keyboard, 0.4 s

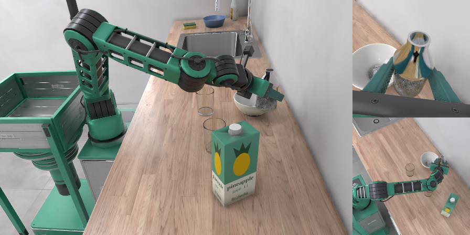R 279 469 826, 65 58 49, 60 0 -80, 66. Camera 601, -5 54 84, 100 9 0

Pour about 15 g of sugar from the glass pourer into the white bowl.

esc
